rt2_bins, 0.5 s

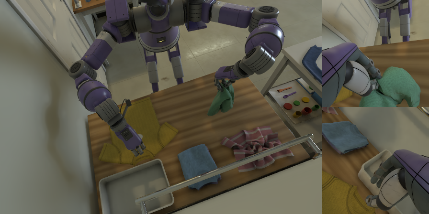R 649 -196 132, 0 0 -100, 87 50 0, 26, tips 15 26 124, 21 68 126, 4 67 126, -12 68 121. L 485 226 216, 10 10 -99, 71 69 14, 0, tips 11 -46 121, 23 -52 125, 4 -58 127, -13 -49 122. Base. Camera 915 -51 872, -51 -2 -86, 15 98 -11

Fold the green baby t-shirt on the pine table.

0 128 128 128 128 128 128 185 128 128 128 128 128 128 128 128 128 128 128 128 130 124 130 123 132 151 255 128 128 128 128 128 128 128 128 128 128 128 128 128 128 128
